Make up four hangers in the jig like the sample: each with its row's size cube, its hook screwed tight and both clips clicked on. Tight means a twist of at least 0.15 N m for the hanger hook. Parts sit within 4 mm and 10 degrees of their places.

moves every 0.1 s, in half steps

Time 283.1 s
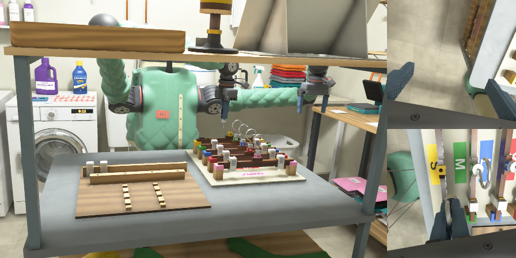C515 R538584607500600500543500410004e417500573 L635577626500600500403500474110e661574737

R557502551501498498500e581500509
R533514531
R513520514
R500514504
hold
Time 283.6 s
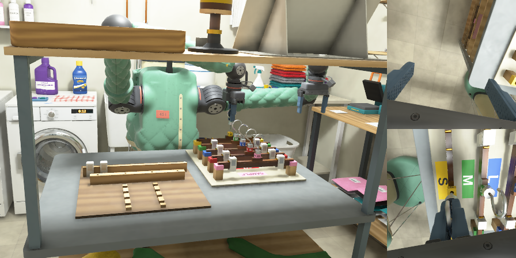C515 R545587612500600500543500410004e428500574 L635577625500600500403500474110e661574736

hold
hold
hold
R496500500
R496504500
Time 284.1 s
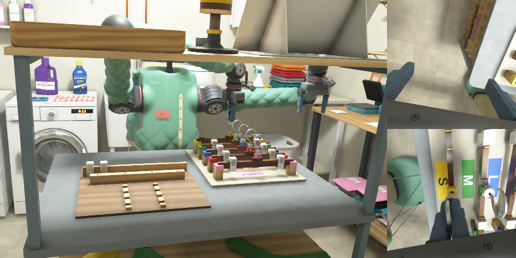C515 R545588612500600500543500410004e428500574 L635577626500600500404500474110e661574737

R496506500
R497508501
R498508504
R498508504
R496508503
